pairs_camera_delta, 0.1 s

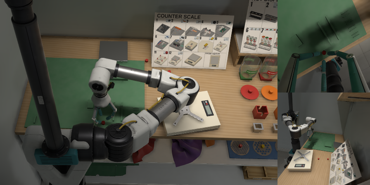R -171 120 1537, -4 59 81, 46 73 -51, 30, tips 0 -22 200, 18 11 199, -19 11 199. Base. Camera 2161, 5 -59 -81

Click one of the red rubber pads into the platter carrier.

position x=+1 y=+10 z=+12 rotation rx=+0.0 ry=+0.0 rz=+0.1 grip=-1 thumb thumb_x=+0 thumb_y=+0 thumb_z=+0 index index_x=-1 index_y=-1 index_z=-1 middle middle_x=+1 middle_y=-1 middle_z=-1 | base forward=+0 left=+0 turn_left=+0.0
